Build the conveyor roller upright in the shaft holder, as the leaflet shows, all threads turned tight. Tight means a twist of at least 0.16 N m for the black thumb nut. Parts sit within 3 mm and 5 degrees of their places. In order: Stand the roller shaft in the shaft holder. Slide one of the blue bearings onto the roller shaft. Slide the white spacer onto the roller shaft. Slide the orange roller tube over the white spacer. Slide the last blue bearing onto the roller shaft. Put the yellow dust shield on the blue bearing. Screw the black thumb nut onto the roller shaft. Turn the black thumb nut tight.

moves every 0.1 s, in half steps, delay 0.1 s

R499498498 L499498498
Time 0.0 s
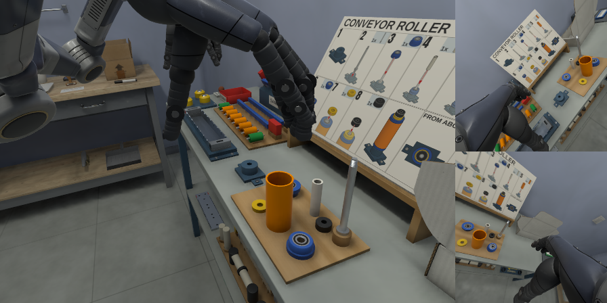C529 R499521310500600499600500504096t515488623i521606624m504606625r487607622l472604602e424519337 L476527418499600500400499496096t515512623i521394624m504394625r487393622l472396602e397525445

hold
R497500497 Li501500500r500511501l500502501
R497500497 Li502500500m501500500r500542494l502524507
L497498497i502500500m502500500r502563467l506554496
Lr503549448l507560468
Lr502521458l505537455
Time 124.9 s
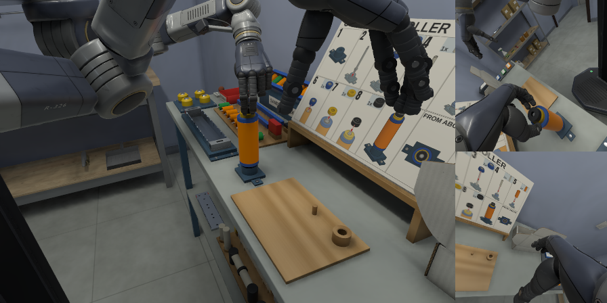C529 R528521321500600499600500499096t515488623i521606624m504606625r487607622l472604602e454518352 L507550405501600500495500600036t516479625i524428626m507428625r490460565l478461559e441516462

Lr500501501
Lt499499500i500501500
hold
L496496499500500502500t500494500i500506500m500505500
hold
L499498498t500494500i500506500m500505500
Lt500495500i500506500m500506500
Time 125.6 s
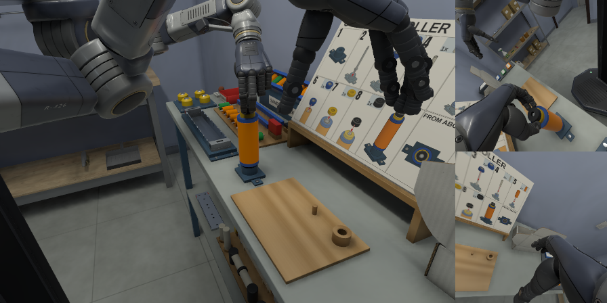C529 R528521321500600499600500499096t515488623i521606624m504606625r487607622l472604602e454518352 L507550405500600500495500600027t515474625i524433626m507432626r490460566l478461559e441516462

Lt500492498i500505499m500504499
Lt502475491i498512496m499511495r500500498l501500498
Lt504460481i497519492m499518491r500500497
Lt505458479i497521491m499520490l501499497
Lt505458479i497523491m499521490r500500497
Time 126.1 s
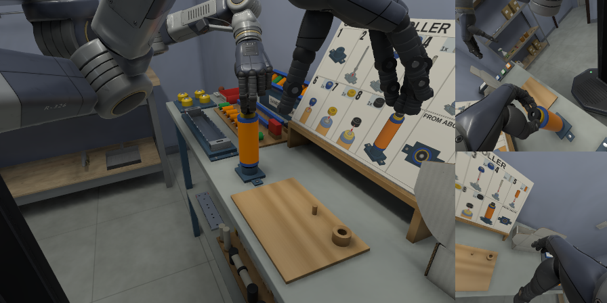C529 R528521321500600499600500499096t515488623i521606624m504606625r487607622l472604602e454518352 L507550405500600500495500600021t515471624i524435625m506434625r490460563l479461557e441516462

Lr500500497l500500498
Li495523491r500500497l500500498
Lr500500497l500500498
hold
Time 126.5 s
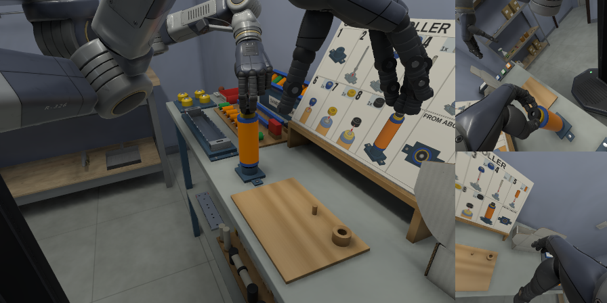C529 R528521321500600499600500499096t515488623i521606624m504606625r487607622l472604602e454518352 L507550405500600500494500600021t515470624i524435625m505434625r491460560l479460554e441516462

L499498498500506498500r499499498l500499498
L499498498500518498500
L499498498500528500500
L499498498500530500500r500499498l500499499
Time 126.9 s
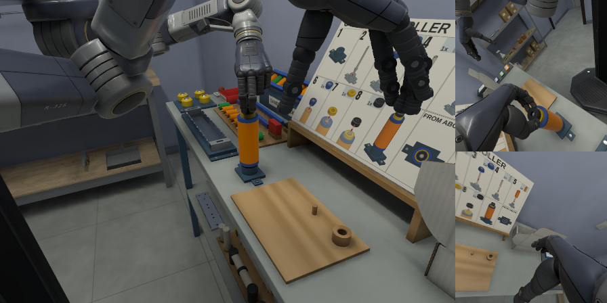C529 R528521321500600499600500499096t515488623i521606624m504606625r487607622l472604602e454518352 L507550405500600500504500600021t517471624i523434625m505435625r490459558l478459552e445516461

L499498498502530500500
L497498497502530500500
L497498497500530500500t499459479i497525490r500498499l500500499e527492492
L496498499500530500500
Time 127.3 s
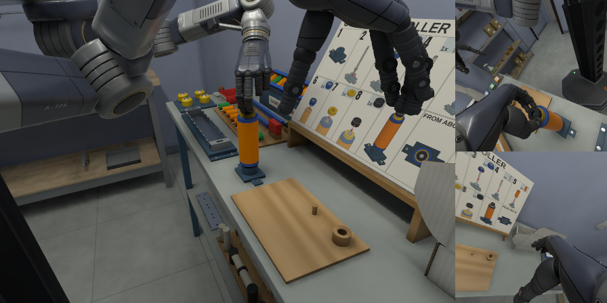C529 R528522321500600499600500499096t515488623i521606624m504606625r487607622l472604602e454518352 L507550405500600500526500597020t522471624i522434626m505437625r490458556l478458551e451516459

L494498499500532500500t495459479m501517492
L496498499500532500500e529486491
L496498499502530500500t492459479e524472494
L496498499502530500500e527462492
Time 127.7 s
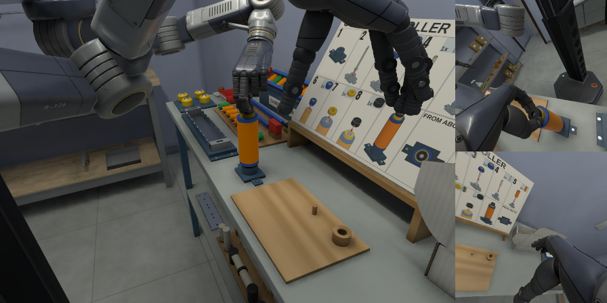C529 R528522321500600499600500499096t515488623i521606624m504606625r487607622l472604602e454518352 L507550405500600499547501588020t524470624i520434625m505437625r490457555l478458551e456512458

L496498499500528500500e525466492
L496498499500500500500t489459479i501526490e500500500
hold
L496498499t487459478i499525490
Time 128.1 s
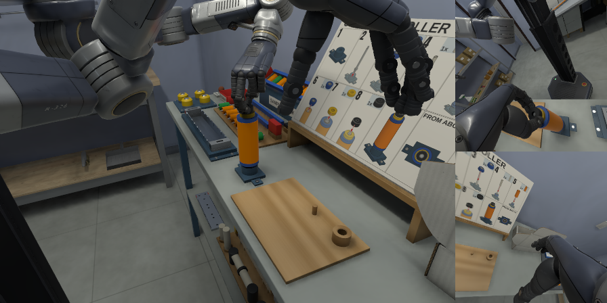C529 R528521321500600499600500499096t515488623i521606624m504606625r487607622l472604602e454518352 L507550404500600499554501584019t524470624i524435625m505437625r490457555l478458551e457510457

Li495521492m500518491
hold
Lt492460480i497520492
Lt494480493i499510497m501509496
Lt500501500i499500500m501500500
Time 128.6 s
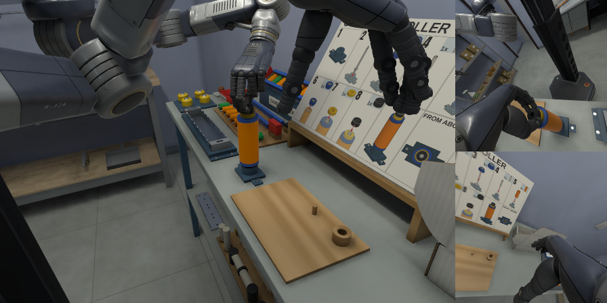C529 R528521321500600499600500499096t515488623i521606624m504606625r487607622l472604602e454518352 L507550405500600499553501585019t521470624i523436625m505435625r490457555l478458551e457510457

Lt500502500i500499500m500499500
Lt499502500i500498500m500497500
Lt499503500i500497500m500496500
Lt496507500i500493500m500492500r500502502l500501502
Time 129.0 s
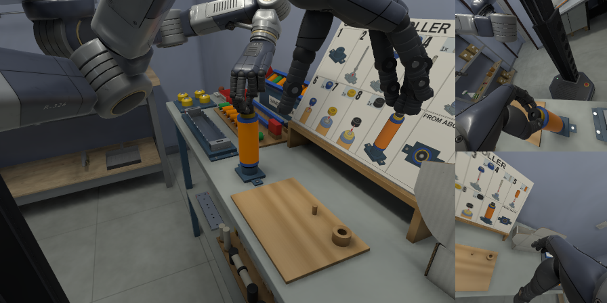C529 R528521321500600499600500499096t515488623i521606624m504606625r487607622l472604602e454518352 L507550405500600499554501584026t522474624i524433626m505433625r490457555l478458551e457510457

Lt494507500m501496500r500501504l500501503
Lt495504500i500497500m501498500r500502507l501502506
Lt497500500l501500504
Lt498499500r500500502l500500502
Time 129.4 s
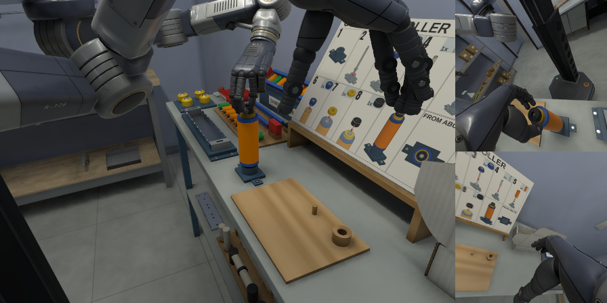C529 R528521321500600499600500499096t515488623i521606624m504606625r487607622l472604602e454518352 L507550405500600499554501584038t517480624i524427626m506428625r490459561l478460555e457510457

Lr500500502l500500502
Lr500500502
hold
Lr500500502l501500501
Lt500501500i500499500m501499500
L499486498t500503500i500497500m501497500l500500501
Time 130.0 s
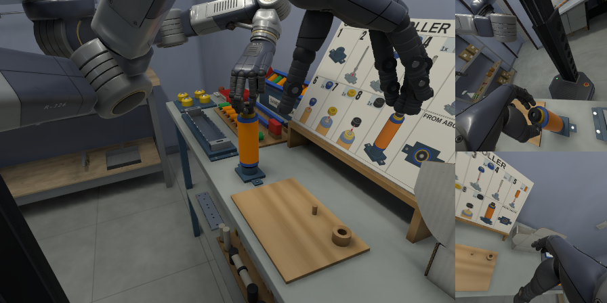C529 R528521321500600499600500499096t515488623i521606624m504606625r487607622l472604602e454518352 L507550405500600499554501584037t515479624i524427626m506427625r490459565l479460558e457510457

L499468498r500501501
Re500502500 L489444495m500498500l500501501e497454503
L473424493e484430506
L451424490e468446511
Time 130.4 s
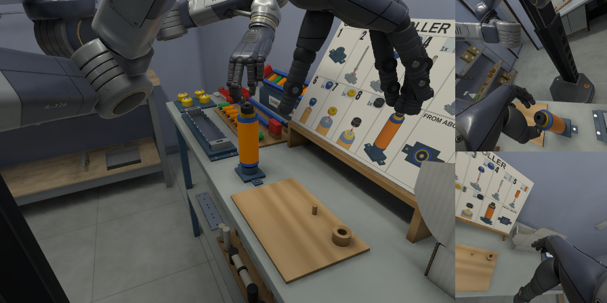C529 R528522321500600499600500499096t515488623i521606624m504606625r487607622l472604602e454518352 L503536404500600500554500584042t515482624i524424626m507424625r490460566l478461560e456501458

L432438485e457472514
L432456485e460486513
L445470488e467486508
L467484492e480496505
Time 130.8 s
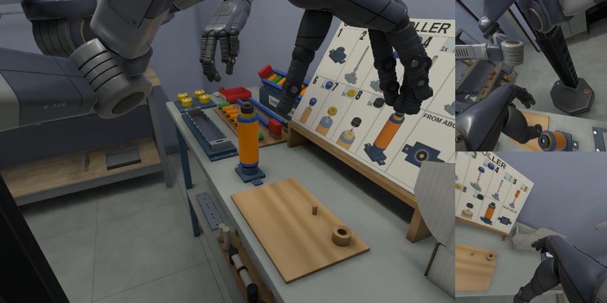C529 R528521321500600499600500499096t515488623i521606624m504606625r487607622l472604602e454518352 L491528402500600500554500584042t515482624i524424626m507424625r490460566l478461560e447496461

L487494495e496500501
hold
hold
hold
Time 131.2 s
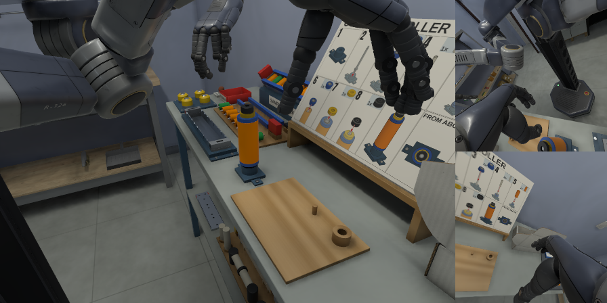C529 R528522321500600499600500499096t515488623i521606624m504606625r487607622l472604602e454518352 L490527401500600500554501584042t515482624i524424626m507424625r490460566l478461560e446496461

hold
hold
hold
hold
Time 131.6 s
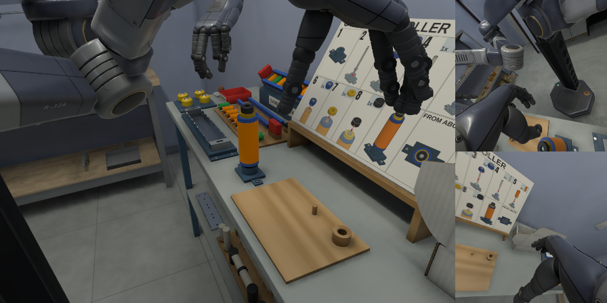C529 R528521321500600499600500499096t515488623i521606624m504606625r487607622l472604602e454518352 L490527401500600499554501584042t515482624i524424626m507424625r490460566l478461560e446496461

hold
hold
hold
hold
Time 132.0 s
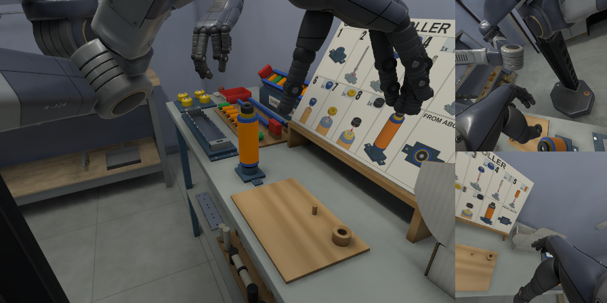C529 R528521321500600499600500499096t515488623i521606624m504606625r487607622l472604602e454518352 L490527401500600499554501584042t515482624i524424626m507424625r490460566l478461560e446496461

done
